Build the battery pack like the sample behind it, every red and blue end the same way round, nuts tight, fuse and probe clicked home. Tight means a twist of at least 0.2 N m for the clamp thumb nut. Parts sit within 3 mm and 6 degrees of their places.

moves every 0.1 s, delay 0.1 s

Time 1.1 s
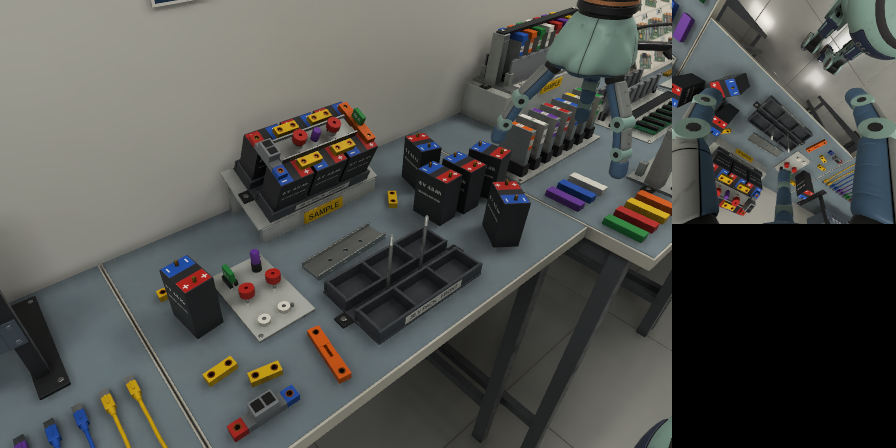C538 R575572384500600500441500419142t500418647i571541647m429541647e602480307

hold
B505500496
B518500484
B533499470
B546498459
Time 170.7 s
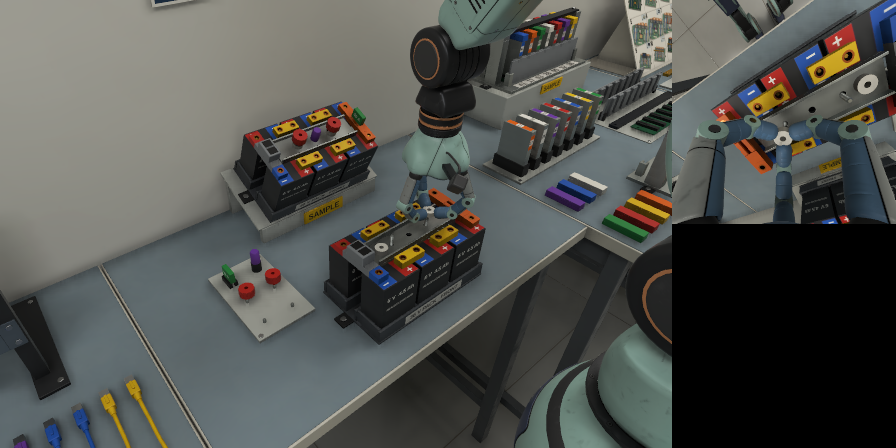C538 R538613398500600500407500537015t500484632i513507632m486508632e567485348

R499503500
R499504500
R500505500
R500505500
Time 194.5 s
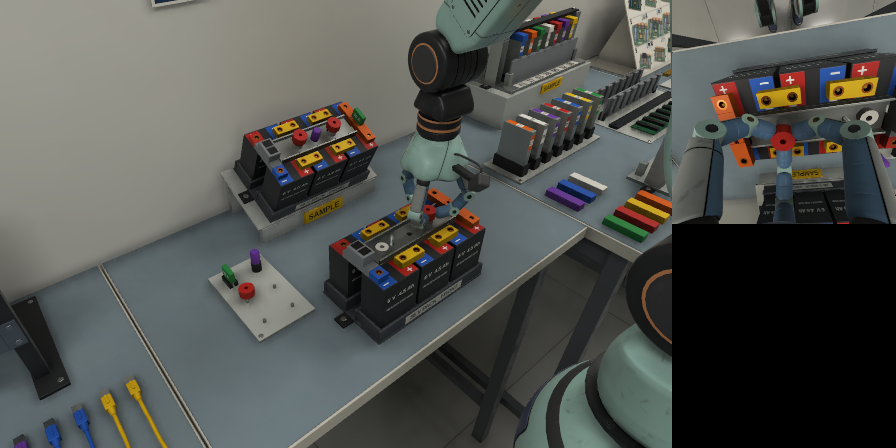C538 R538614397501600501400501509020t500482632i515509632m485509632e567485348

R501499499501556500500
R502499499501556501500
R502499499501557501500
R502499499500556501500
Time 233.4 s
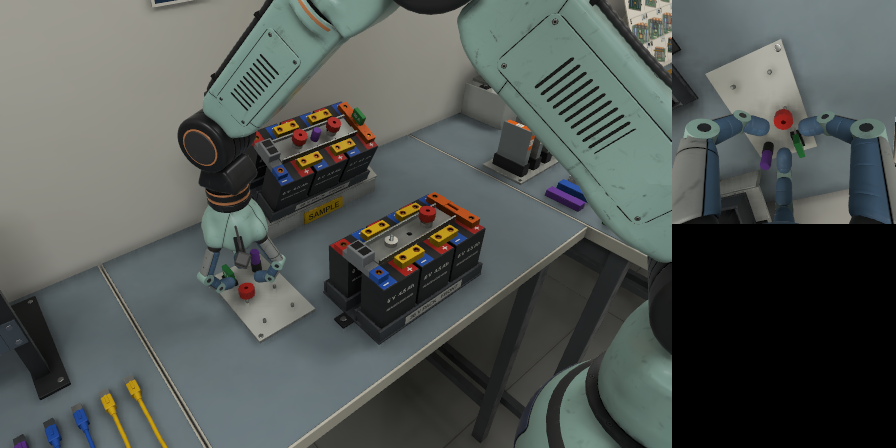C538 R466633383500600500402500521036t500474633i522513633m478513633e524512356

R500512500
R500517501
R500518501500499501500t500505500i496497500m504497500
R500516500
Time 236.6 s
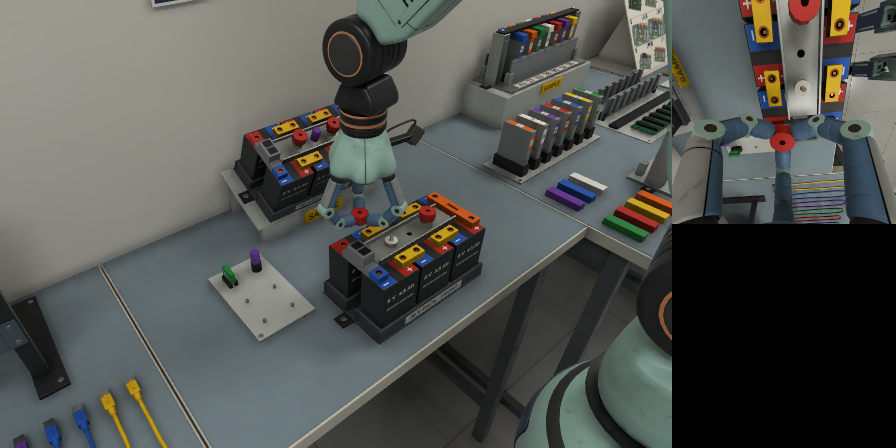C538 R513606385500600499512499401020t500481632i515508632m484508632e561486345

R526500502500469500500
R520506502500476499500
R511513501500486499500
R505516501500494499500t500504497i493497496m506496496
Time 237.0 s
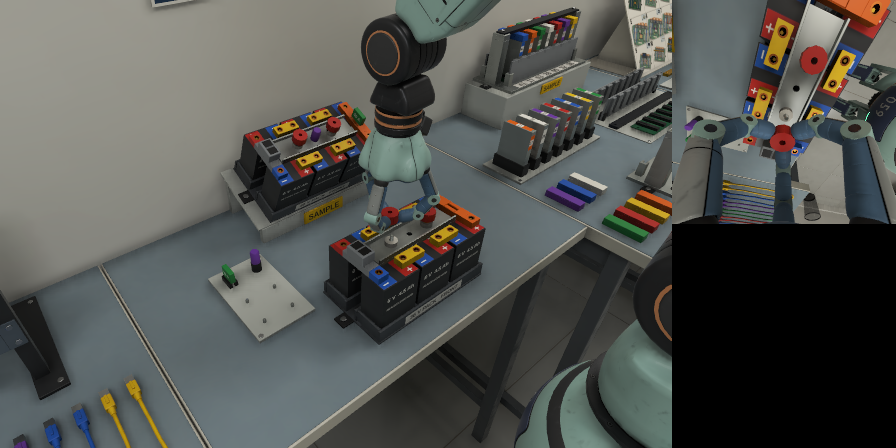C538 R523607386500600499551499414020t500481632i515508632m484508632e566484342

R501511500t500503498i495498497m505497498
hold
hold
R500500500m505497497
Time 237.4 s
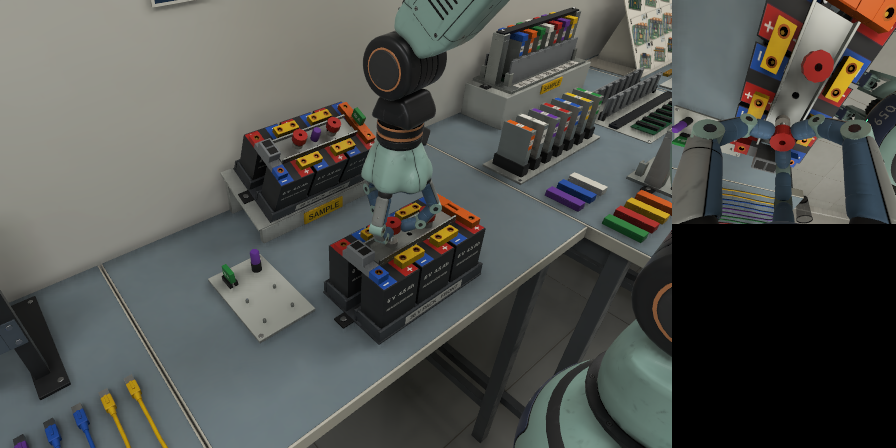C538 R523611386501600499553498415021t500480632i515508632m484508632e564485344

hold
R500501500
R501502500
R501503500
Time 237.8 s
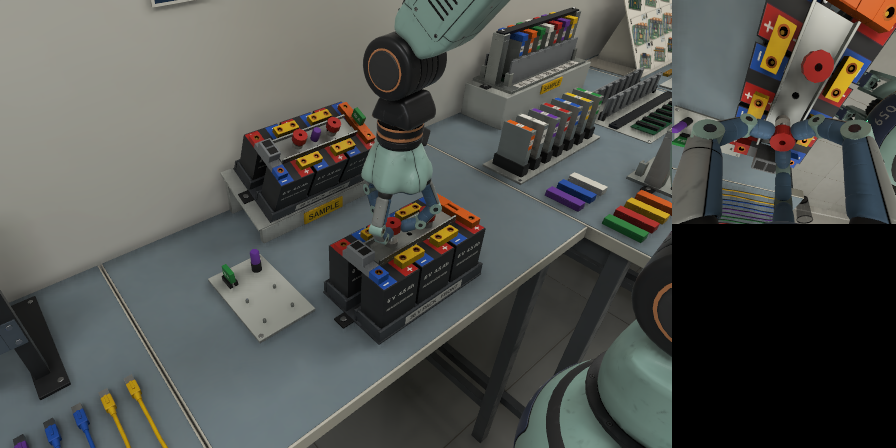C538 R523612386501600499553499415021t500480632i515508632m484508632e564485344

R500504500
R500505500
R500505500
R500504500
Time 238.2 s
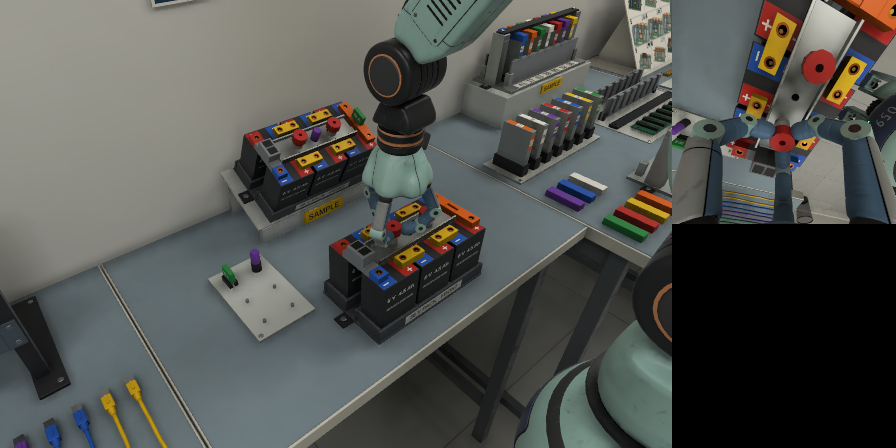C538 R524613386501600499553498415021t500480632i515508632m484508632e564485345

hold
Rt500504498i494497497m506497497
Ri495498497
R500500500500504501500
R500500500500523500500t500503498
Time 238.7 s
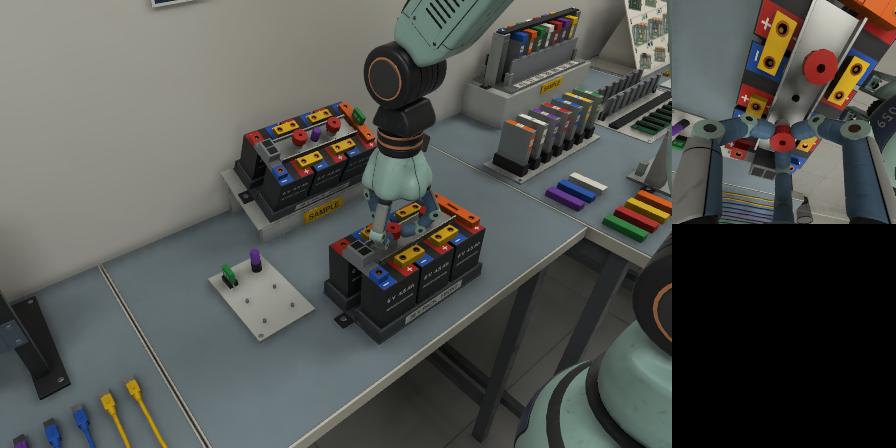C538 R524614386501600499553499415021t500480632i515508632m484508632e563485346

R500500500500544500500
R500500500500554499500
R501500501500556499500t500504498i494497496m507496496
R501500501500555499500t500505498i493496496
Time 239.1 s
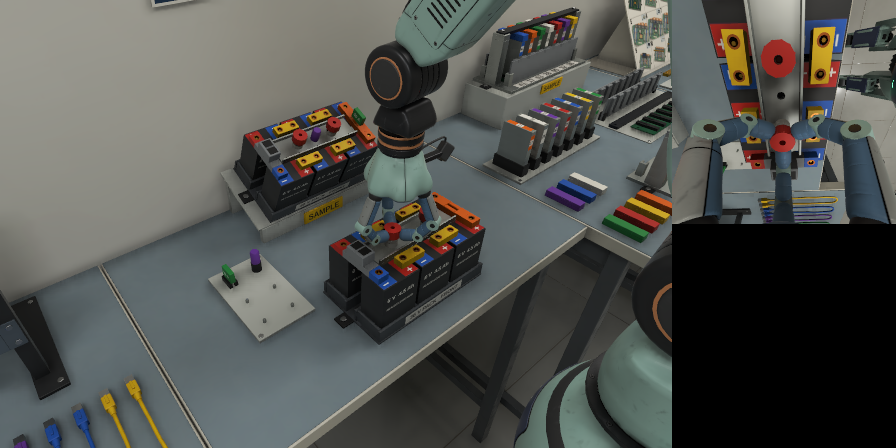C538 R523614386500600499501499400021t500481632i515508632m484508632e563485346

R501500501501556500500i492496495m508495495
R501500501501556500500
R501500500500556500500m508494495
R501500501500556499500
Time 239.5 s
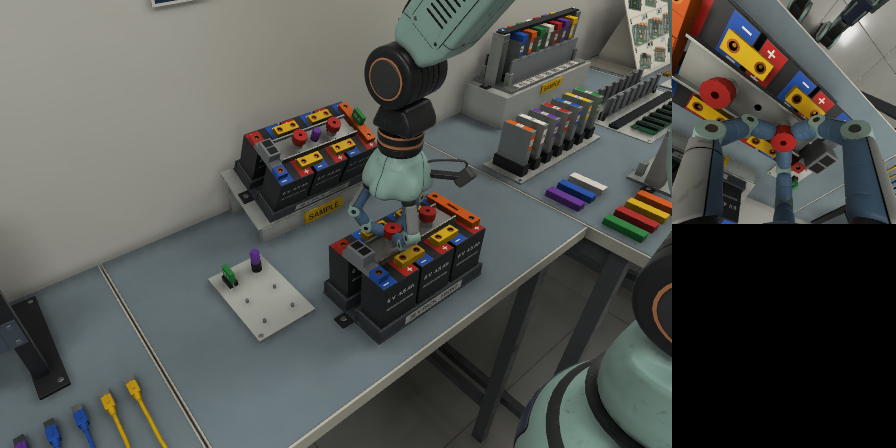C538 R523614386500600500427500432020t500482632i515509632m484509632e563485345

R501500501500556499500
R501500500500556500500
R502500501500557500500t500504497
R502500501500556500500
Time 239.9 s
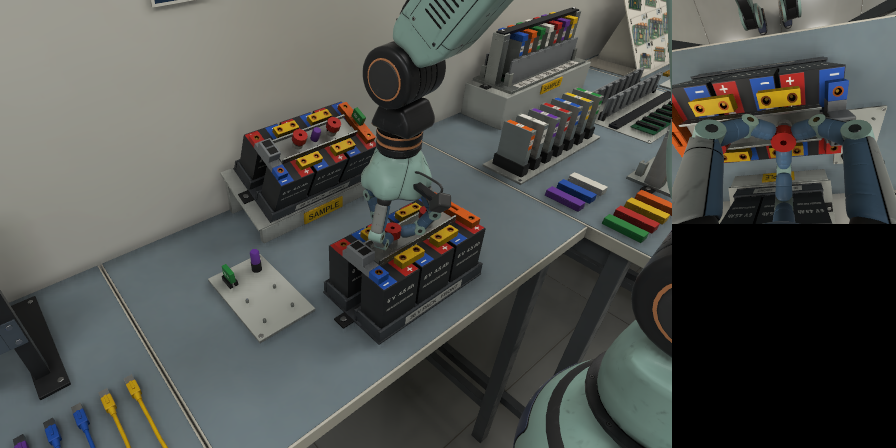C538 R523614386501600499400501508020t500482632i515509632m484509632e563485345

R502500500500557500500
R502500500500557500500
R502500500500556500500
R502500500500556500500
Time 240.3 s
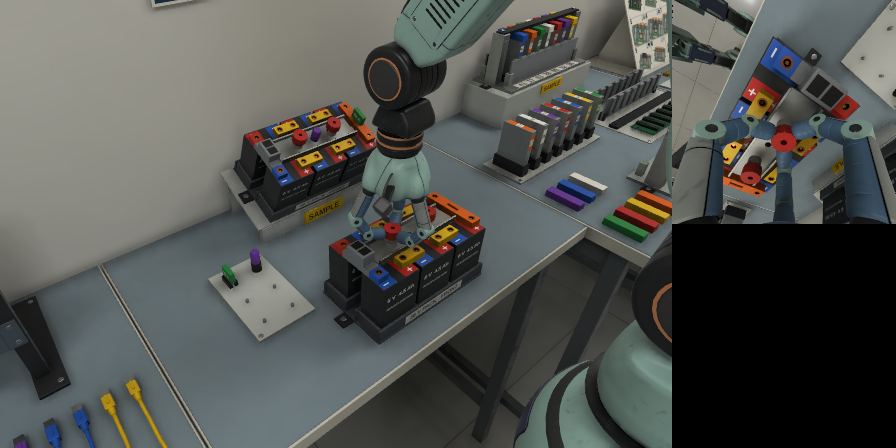C538 R523614386500600500439501579020t500482632i516508632m485509632e563485345

R502500500499556500500
R502500500499556500500
R502500499500556499500
R502500499500555499500
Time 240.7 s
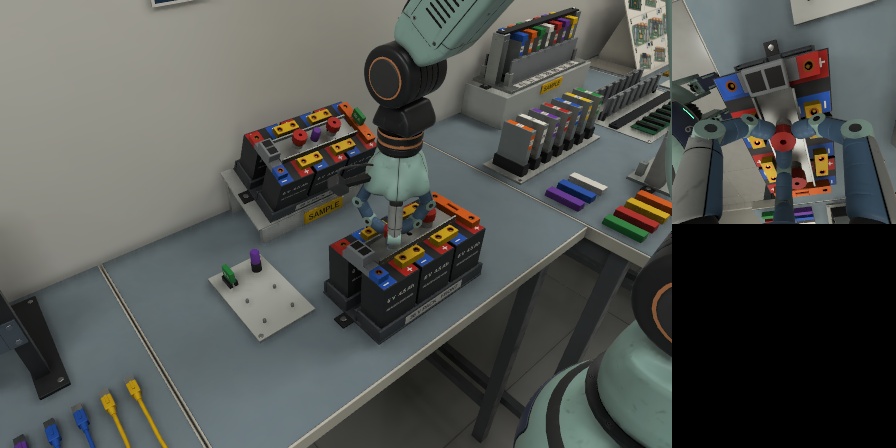C538 R523614386500600499519501598020t500481632i516508632m485508631e563485346

R501500499500556500500i490497494m506494496
R501500499500557500500
R501500499500557499500
R501500499500556499500
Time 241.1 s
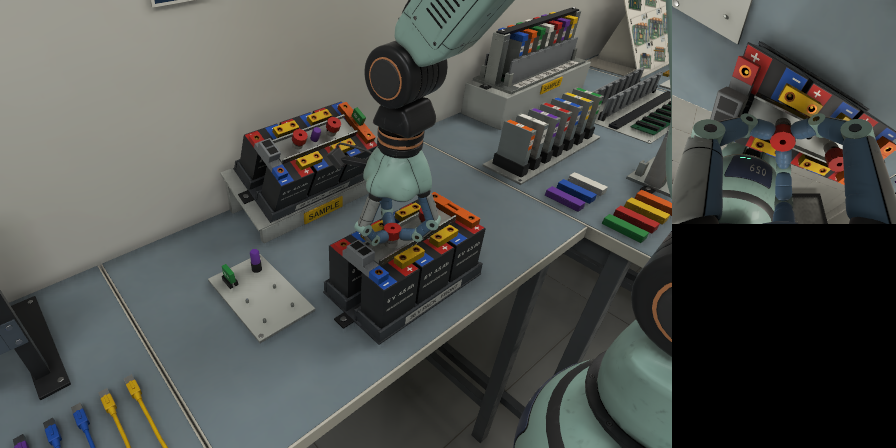C538 R523614386500600499585501552020t500481632i516508632m485508632e563485346

R501500499501556500500t500504498i493498496m505496497
R501500499501556500500t500501499i498499499m502499499
R500500499500551499500t500499500i501500500m499501500
R500499500t500497500i503502500m498502500
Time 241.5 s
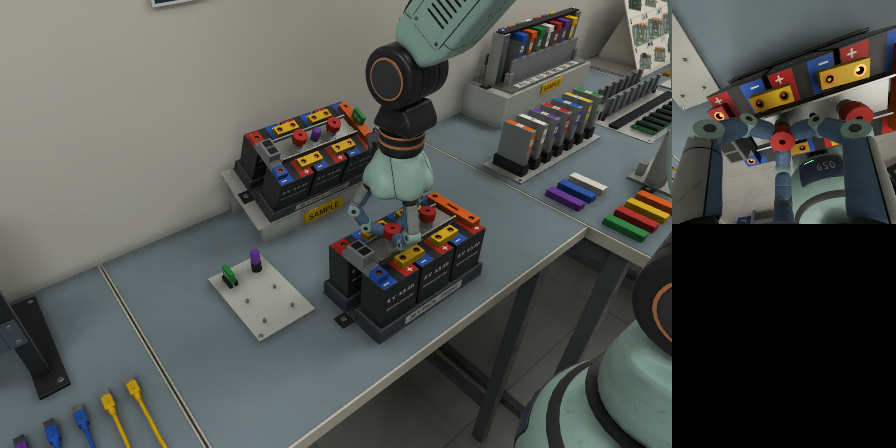C538 R524614386500600499596500472021t500480632i516508632m484508632e563485345

R500499500500499500500m498501500
R500500500500472501500
R500500500500454501500t500501500i501501500m498501500
R500500500500446500500t500501500i501501500
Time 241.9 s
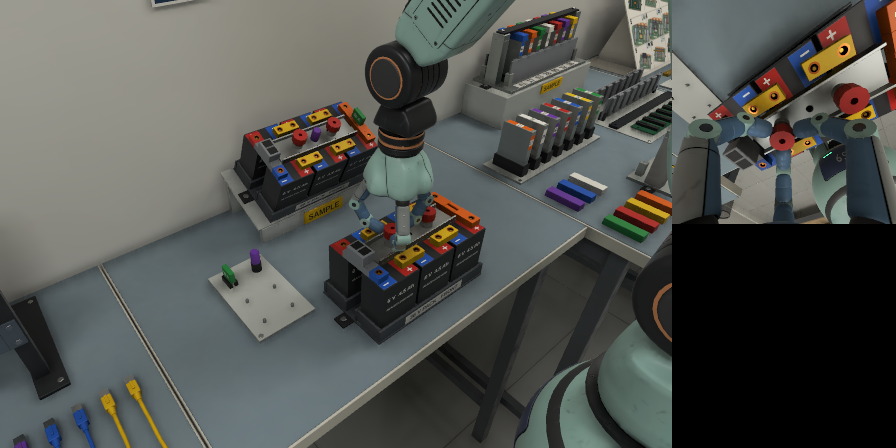C538 R524614386500600499594499466026t500477632i518509632m482509632e563485345

R500500500500445500500
R500500500500445500500t500500501i501501501
R500500500500445500500m500501501
R500500500499445501500
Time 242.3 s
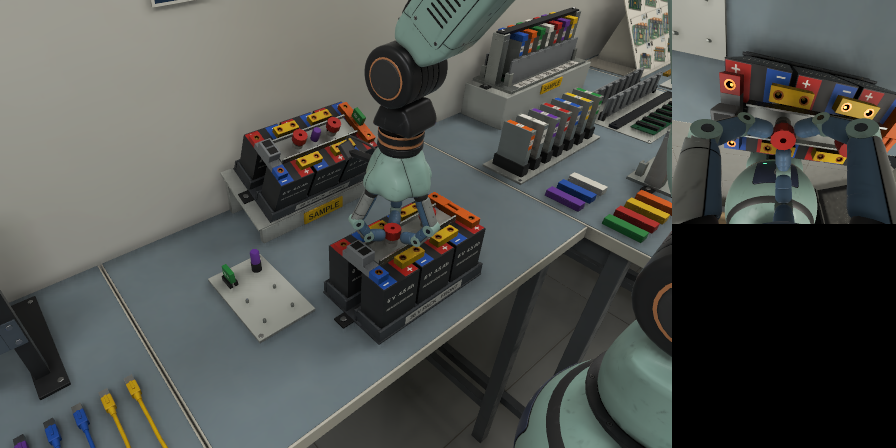C538 R524614386501600499590500544028t500478632i519510632m481510632e563485345

R500500500499445501500
R500500501500445500500
R500500500500445500500
R500500500500445500500
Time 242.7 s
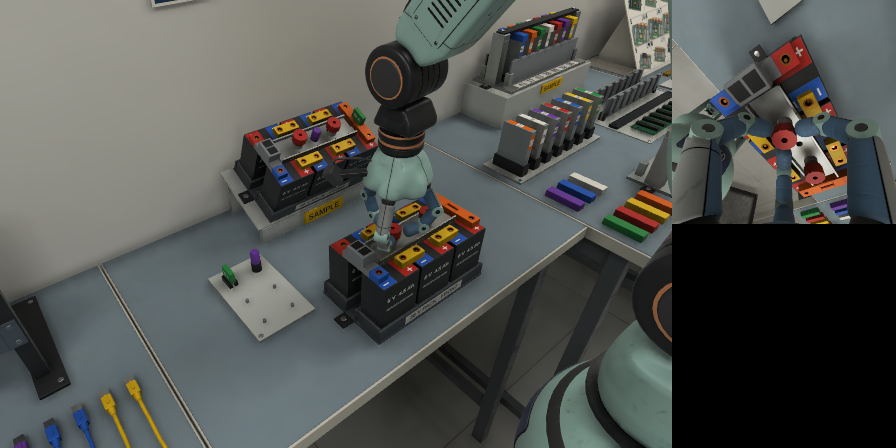C538 R524614386501600499529501596028t500478633i520511633m481511633e563485345

R500500500500446501500
R500500500499445501500
R500500500500445500500
R500500500500445500500
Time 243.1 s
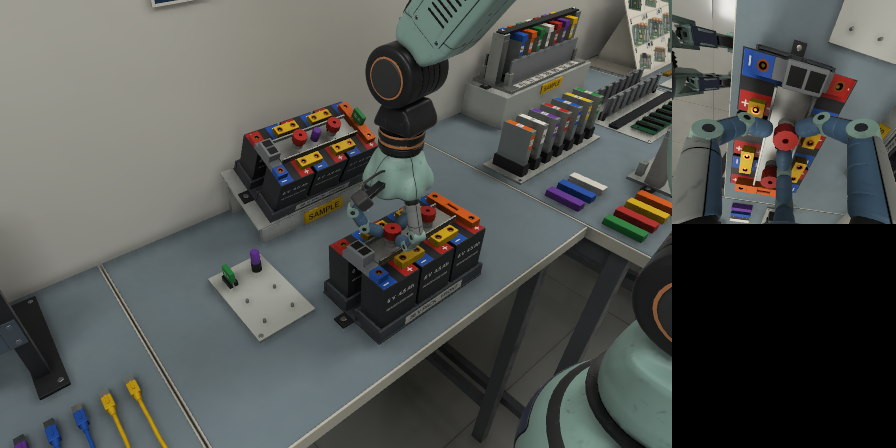C538 R524614386500600499450501587029t500478633i520511633m481511633e563485345

R500500500500445500500
R500500500500445500500
R500500500500446500500
R500500500499446500500
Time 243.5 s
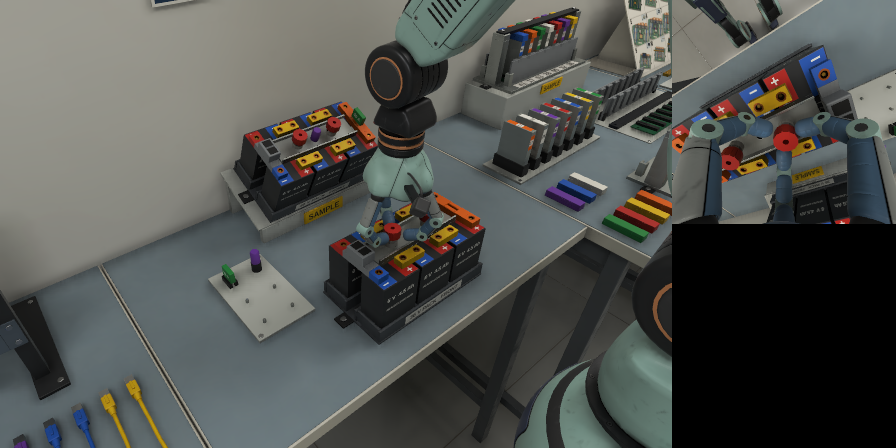C538 R524614386500600499402501522029t500478633i520511633m481511633e563485345

R500500500499445500500
R500500500500445501500
R500500500500446501500
R500500500500445500500
